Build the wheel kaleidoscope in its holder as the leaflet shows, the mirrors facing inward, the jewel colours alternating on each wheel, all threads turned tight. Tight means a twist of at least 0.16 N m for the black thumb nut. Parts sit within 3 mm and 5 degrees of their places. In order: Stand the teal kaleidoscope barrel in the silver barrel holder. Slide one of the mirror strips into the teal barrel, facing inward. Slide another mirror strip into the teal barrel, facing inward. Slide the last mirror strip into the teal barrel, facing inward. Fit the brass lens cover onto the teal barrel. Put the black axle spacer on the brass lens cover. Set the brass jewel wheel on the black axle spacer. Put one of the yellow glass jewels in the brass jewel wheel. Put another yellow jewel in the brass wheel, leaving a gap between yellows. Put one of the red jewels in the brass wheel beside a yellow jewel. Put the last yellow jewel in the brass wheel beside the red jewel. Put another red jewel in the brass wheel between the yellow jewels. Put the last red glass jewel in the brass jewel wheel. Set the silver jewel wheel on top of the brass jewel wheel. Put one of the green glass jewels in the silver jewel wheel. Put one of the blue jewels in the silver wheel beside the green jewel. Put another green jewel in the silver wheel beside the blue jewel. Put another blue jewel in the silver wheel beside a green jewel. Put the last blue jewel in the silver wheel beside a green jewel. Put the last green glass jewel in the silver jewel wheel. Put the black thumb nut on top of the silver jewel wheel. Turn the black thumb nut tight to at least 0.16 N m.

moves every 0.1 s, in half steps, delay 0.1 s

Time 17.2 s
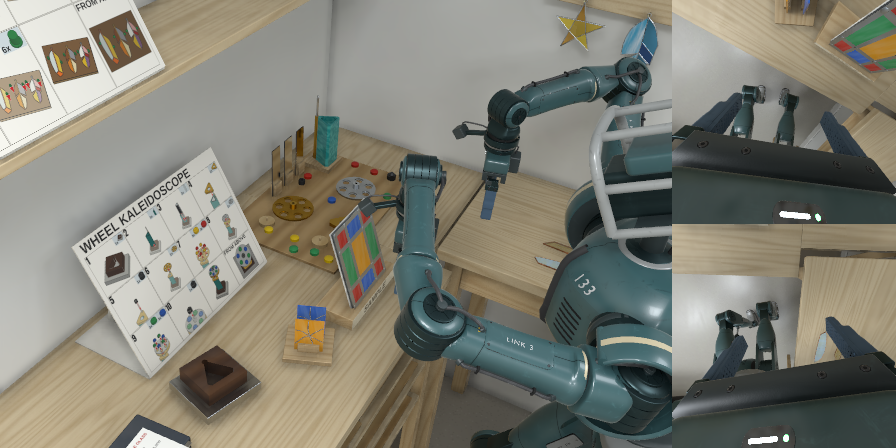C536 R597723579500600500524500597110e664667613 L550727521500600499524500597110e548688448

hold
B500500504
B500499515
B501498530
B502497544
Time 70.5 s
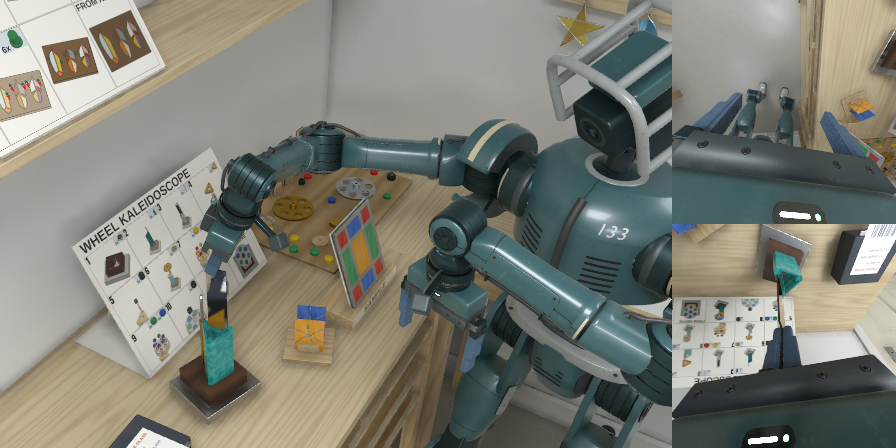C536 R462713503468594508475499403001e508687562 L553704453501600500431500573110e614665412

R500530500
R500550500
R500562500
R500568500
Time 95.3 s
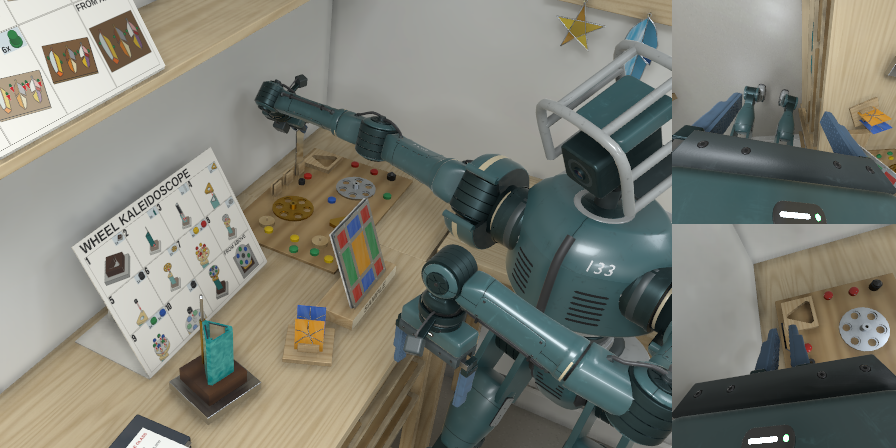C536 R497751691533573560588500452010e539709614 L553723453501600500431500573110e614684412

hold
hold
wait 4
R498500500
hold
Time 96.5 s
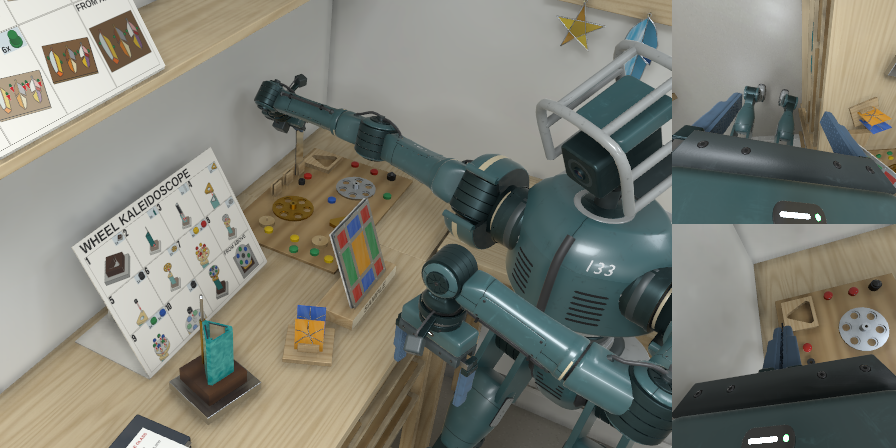C536 R497750691533573560587500452001e538709613 L553722453501600500431501573110e614684412

R500454500e502456500 L500454500e500456502
R500450500e501458502 L500450500e500456502
R500454500e502462500 L500454500e500458502
R500462500e502462500 L500462500e500460500
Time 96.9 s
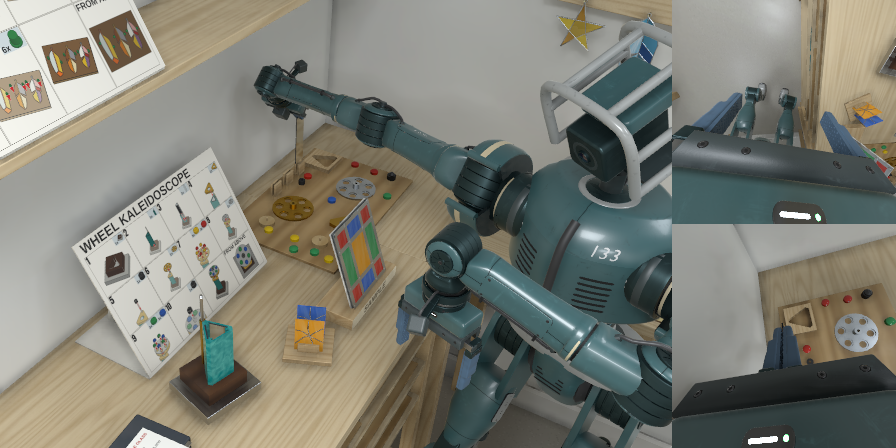C536 R496740691533573560588500452001e538701613 L553712453501600500431500573110e614675412

R502464500e500462500 L500464500e500462500
R502466500e500462500 L500466500e500464498
R500476500e500468500 L500476500e500470498
hold
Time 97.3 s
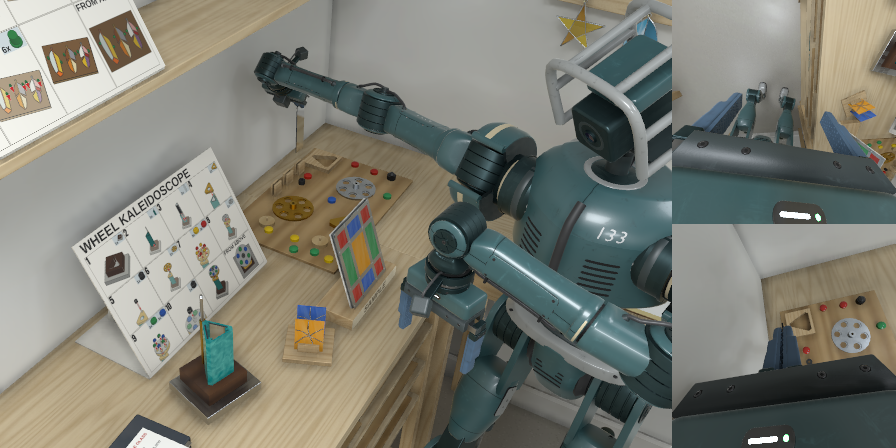C536 R497732691533573560587500452001e538692613 L553704453500600500431500573110e614666412

hold
R500500500
hold
hold
R500482500
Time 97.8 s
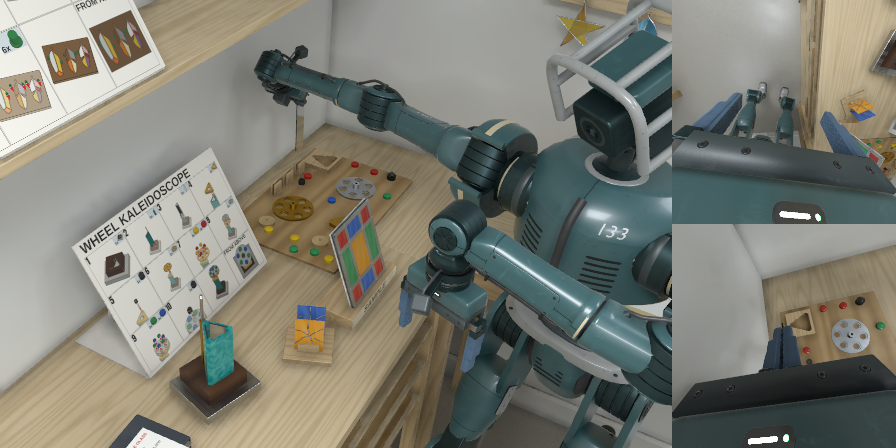C536 R497732691533573560588500452001e539690613 L553704453501600500431501573110e614665412

R499468498500498500500
R496462483500492500500
R496462468500486500500
R494462459500480500500
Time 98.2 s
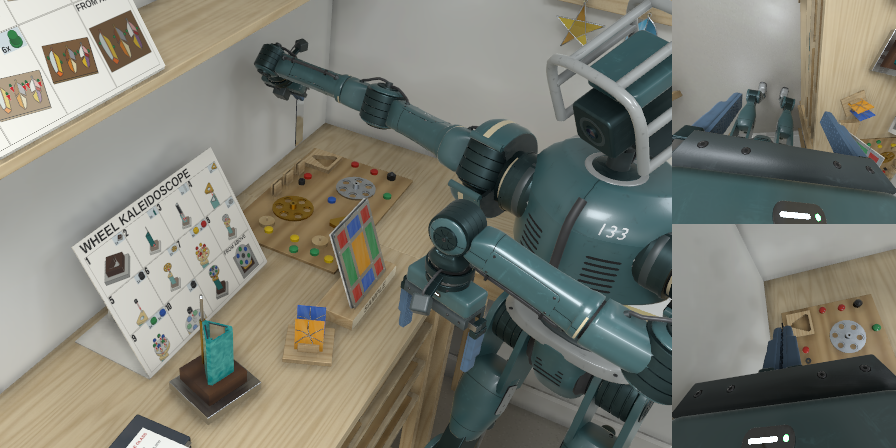C536 R496726689531573560589500454001e542690615 L553704453501600500431501573110e614665412

R492472442498472500500
R490484425498466500500
R488490415498462500500
R482492399496454499500
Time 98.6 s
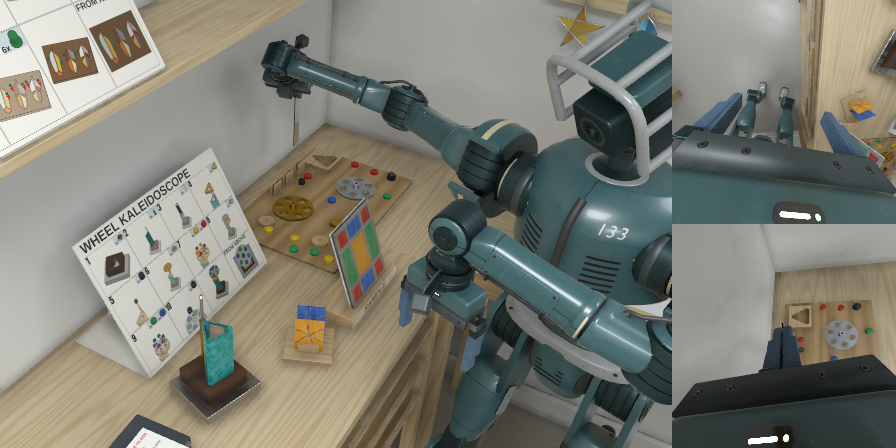C536 R494720677518574565596500473001e555694622 L553704453501600500431501573110e614665412

R480490382494446499500
R480488373494442499500
R479488371494442499500
R477490371494442499500e521488507
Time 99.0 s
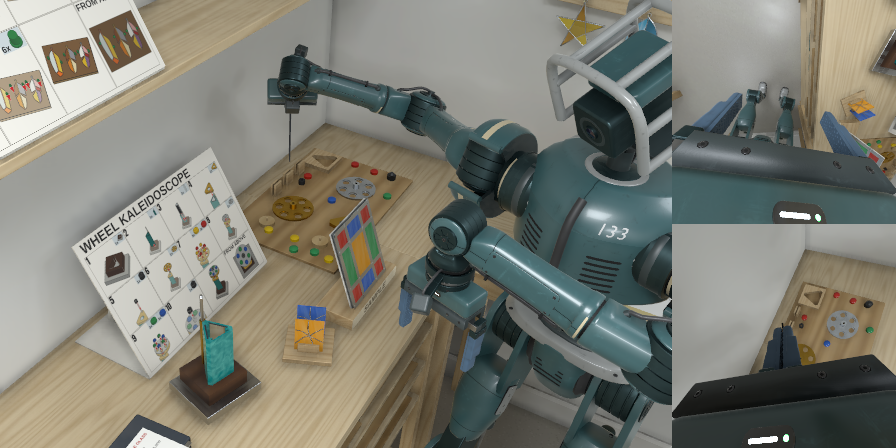C536 R490716653492575565599500512001e565698625 L553704453501600500431501573110e614665412

R478492367494442499500e513474507
R481490368495442497500e503478505
R480490367495442497500e488492499
R480488365495442497500e475500494
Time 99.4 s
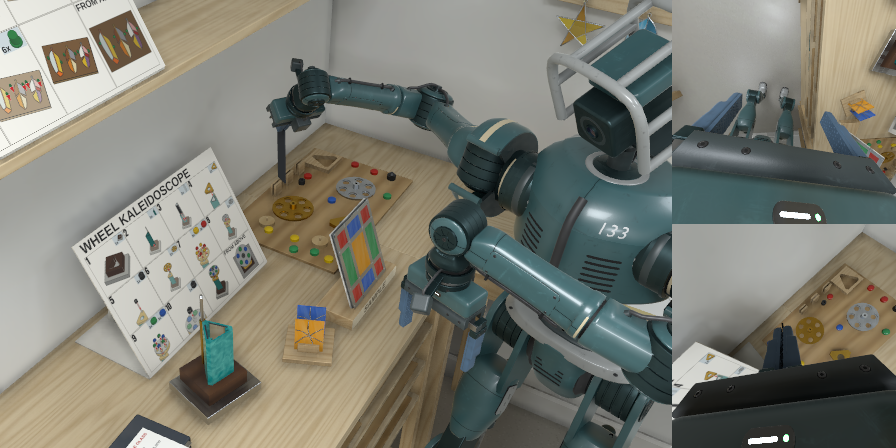C536 R486713624466577554585501553001e567695626 L553704453501600500431501573110e614665412

R480488365497442497500e464500489
R482488364497440495500
R482488364497440495500
R484488364497440495500
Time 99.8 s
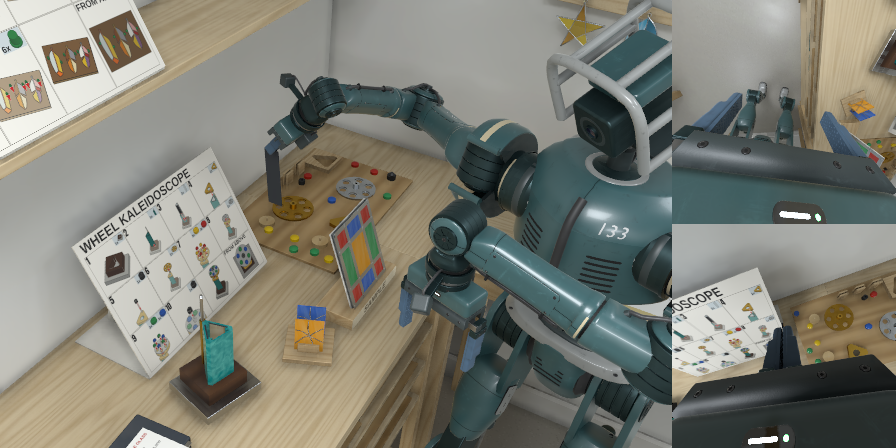C536 R482710595448579533554500584001e561694624 L553704453501600500431501573110e614665412

R486488365497440495500
R488490367497442495500e441490473
R489492370499444496500
R489494370499444496500
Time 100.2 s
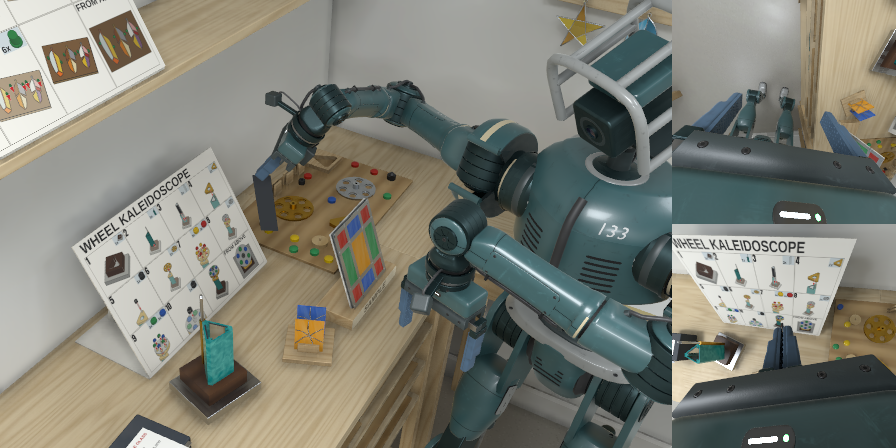C536 R478707565441581506511501599001e548691620 L553704453501600500431501573110e614664412

R492498368499446496500
R492500368499446496500
R492502368501444496500
R493500370500442498500
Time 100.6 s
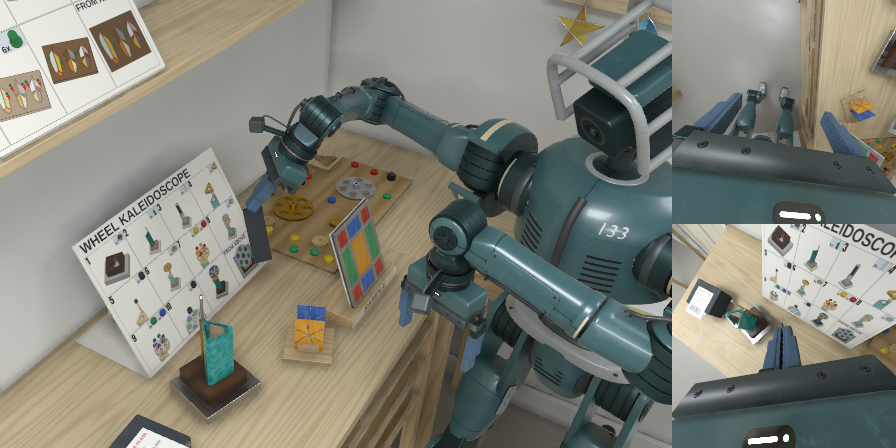C536 R476706536446582482470501595001e534685610 L553704453501600500431501573110e614664412

R496500377500446498500
R496502400500456498500
R498504427500466498500
R498512460500482500500 L500500500
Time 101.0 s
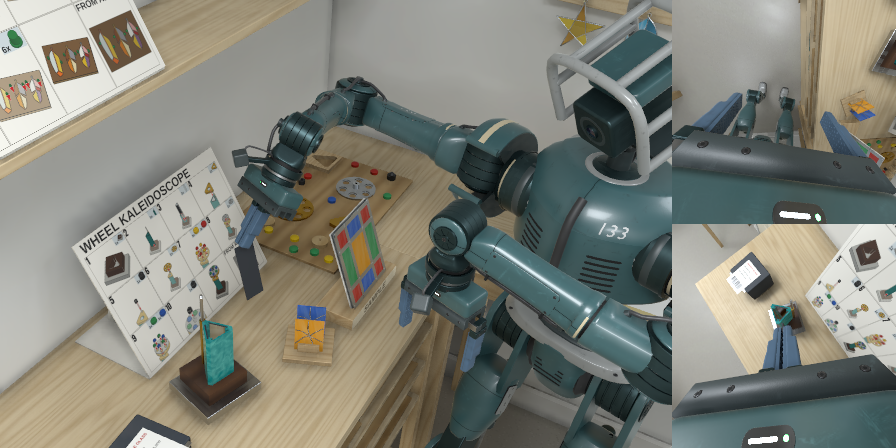C536 R474706510459583464435501576001e522680597 L553704453501600500431501573110e614664412

R500516485500494500500
R500512498
hold
hold
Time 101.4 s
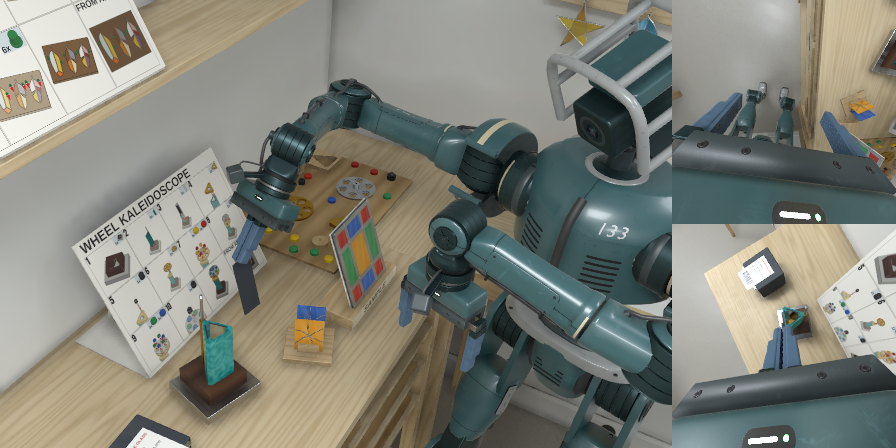C536 R474709505462584460429501570001e520679594 L553704453501600500431501573110e614665412

hold
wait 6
R490500489
R479500478e488488481
R471502468e484484473
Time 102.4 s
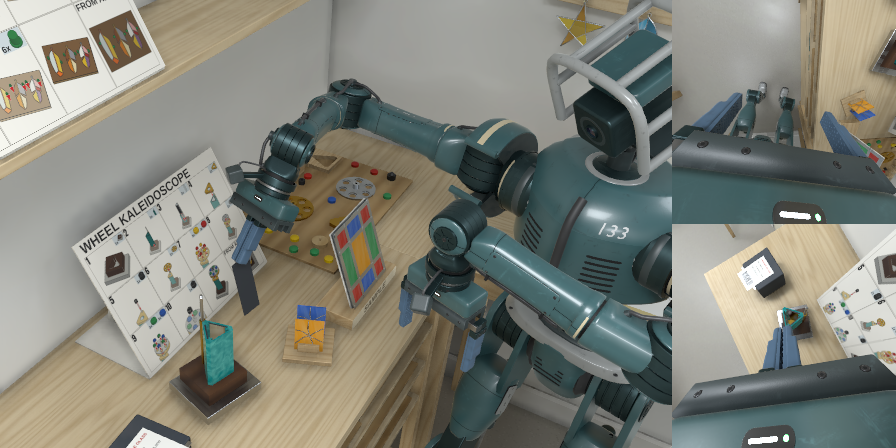C536 R473709504462584460429501570001e520679593 L553704453501600500431501573110e614665412

R466500463498500500500
R464500462
R464500464
R472500472
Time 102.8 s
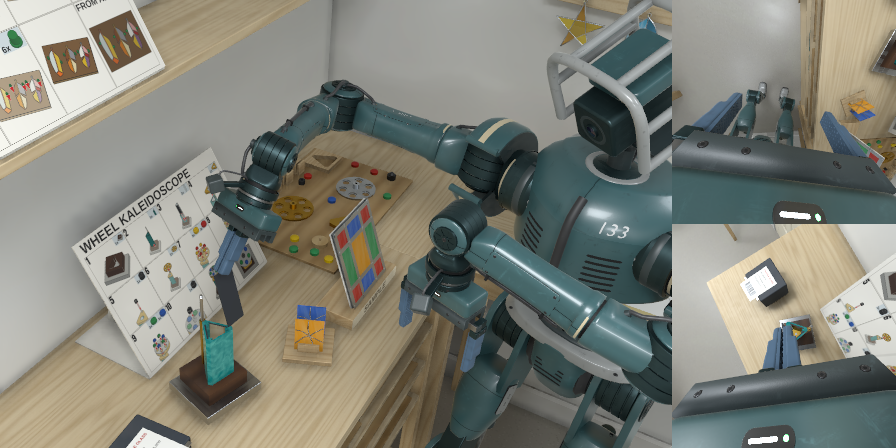C536 R466709496463584460429502570001e515676586 L553704453501600500431501573110e614664412

R484500482
R492502492
R497506497
R500510500
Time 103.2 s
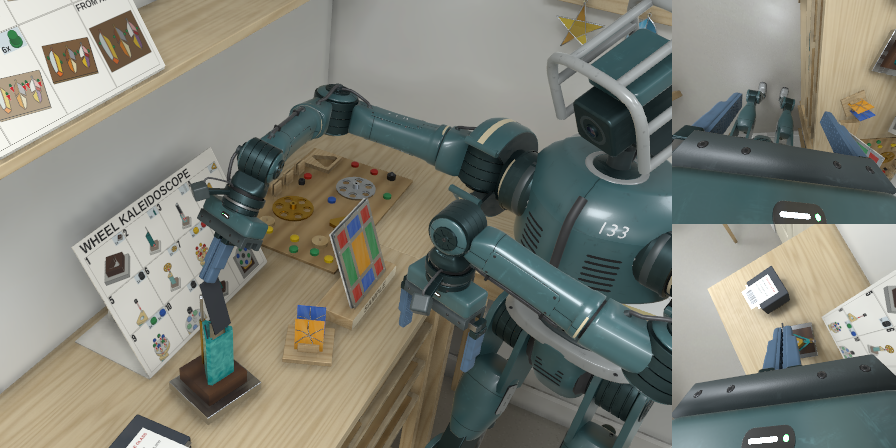C536 R462709492462583460429502570001e513675581 L553704453501600500431501573110e614664412

R500510500
R501506496
R502502492
R500500490
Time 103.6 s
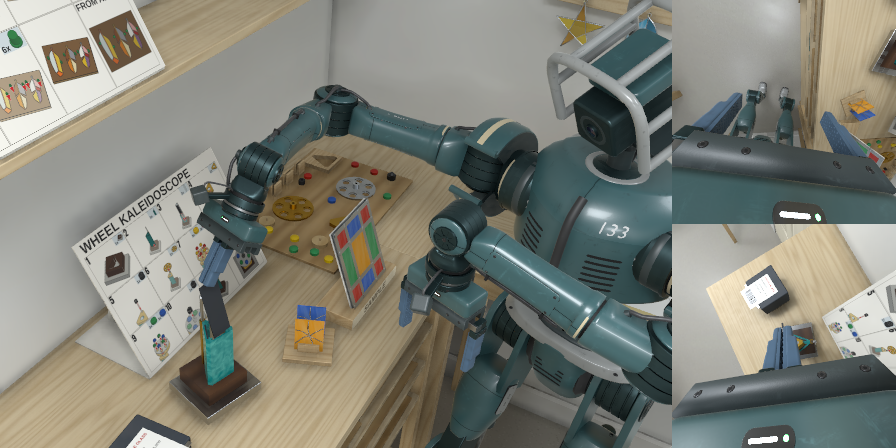C536 R462711492462583460429502570001e513676580 L553704453501600500431501573110e614664412

R496500491
R494500492
R495500495498500501500
R505500505492500508500
